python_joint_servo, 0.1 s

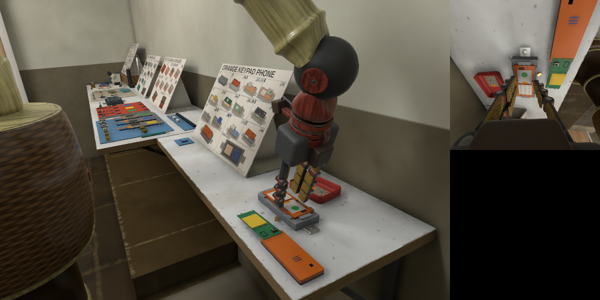R joints 53 44 27 70 28 51 27, 491 -443 812, 19 35 -92, -97 20 -13, 40. Torso joints 249. Base. Camera 90 -770 1112, 55 75 -36, 79 -61 -6
arm.servo_j([0.923, 0.775, 0.479, 1.220, 0.482, 0.894, 0.474])
arm.gripper.move(0.040)
torso.move(0.249)
base.move(0.000, 0.000, 0.000)

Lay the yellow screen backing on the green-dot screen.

arm.servo_j([0.933, 0.712, 0.504, 1.279, 0.486, 0.862, 0.450])
